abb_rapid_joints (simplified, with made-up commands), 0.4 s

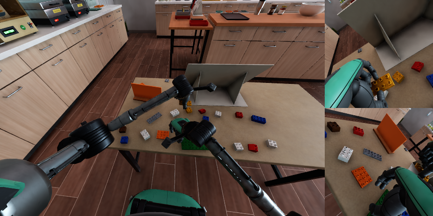R joints 17 22 -41 125 10 -80 23, 405 -15 780, 0 1 -100, 89 45 1, 42, tips 15 18 124, 24 75 125, 6 75 125, -10 40 66, -22 39 60. L joints 57 10 -57 89 16 -84 62, 565 -49 834, 0 -11 -99, -100 -6 0, 16, tips 17 -26 106, 18 -68 107, 6 -45 63, -10 -43 56, -22 -42 51. Torso joints 218. Base. Head 7 40. Camera 149 11 1265, 65 9 -75, 12 -99 -2
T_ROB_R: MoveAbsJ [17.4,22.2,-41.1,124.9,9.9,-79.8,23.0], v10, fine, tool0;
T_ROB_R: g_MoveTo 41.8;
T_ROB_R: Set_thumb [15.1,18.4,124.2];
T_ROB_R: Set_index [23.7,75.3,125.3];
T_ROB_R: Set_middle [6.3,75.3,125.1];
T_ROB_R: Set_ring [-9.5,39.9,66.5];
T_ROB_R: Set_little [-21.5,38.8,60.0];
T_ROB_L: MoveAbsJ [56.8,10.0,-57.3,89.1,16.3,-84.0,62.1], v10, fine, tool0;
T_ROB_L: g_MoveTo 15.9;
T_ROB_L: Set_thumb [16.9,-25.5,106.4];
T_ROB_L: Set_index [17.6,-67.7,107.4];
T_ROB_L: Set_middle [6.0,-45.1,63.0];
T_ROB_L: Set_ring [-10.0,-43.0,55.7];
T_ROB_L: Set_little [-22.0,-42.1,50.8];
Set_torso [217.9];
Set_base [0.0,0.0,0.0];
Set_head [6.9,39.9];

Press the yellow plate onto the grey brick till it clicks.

T_ROB_R: MoveAbsJ [17.3,22.3,-41.1,125.1,9.8,-79.9,23.1], v30, fine, tool0;
T_ROB_R: Set_thumb [14.7,18.2,124.3];
T_ROB_R: Set_index [23.6,75.0,125.3];
T_ROB_R: Set_middle [6.3,75.2,125.1];
T_ROB_R: Set_ring [-9.6,39.9,66.6];
T_ROB_R: Set_little [-20.7,39.0,59.3];
T_ROB_L: MoveAbsJ [56.8,10.0,-57.3,89.3,16.2,-84.2,62.2], v40, fine, tool0;
T_ROB_L: g_MoveTo 0.6;
T_ROB_L: Set_thumb [16.7,-30.4,104.4];
T_ROB_L: Set_index [18.4,-62.1,105.2];
T_ROB_L: Set_middle [6.0,-44.8,62.8];
T_ROB_L: Set_ring [-10.2,-43.2,55.6];
T_ROB_L: Set_little [-21.6,-42.1,50.7];
Set_base [-8.8,-1.9,1.7];
